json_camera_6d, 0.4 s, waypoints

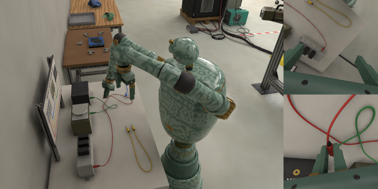R -280 12 1830, -28 87 41, 60 49 -63, 12. L -81 -16 1146, 0 80 61, 59 49 -64, 110. Base. Camera 1180, 0 -79 -61
{"right": {"position": [-0.280, 0.012, 1.830], "rotation": [0.748, -0.072, 0.660, 0.602, 0.492, -0.629], "gripper": 0.012}, "left": {"position": [-0.081, -0.016, 1.146], "rotation": [0.804, -0.361, 0.472, 0.594, 0.487, -0.640], "gripper": 0.110}, "base": [0.000, 0.000, 0.000]}

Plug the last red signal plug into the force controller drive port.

{"right": {"position": [-0.356, -0.041, 1.904], "rotation": [0.905, 0.121, 0.407, 0.263, 0.592, -0.761], "gripper": 0.000}, "left": {"position": [-0.081, -0.016, 1.145], "rotation": [0.804, -0.362, 0.471, 0.594, 0.487, -0.640], "gripper": 0.110}, "base": [0.000, 0.000, 0.000]}
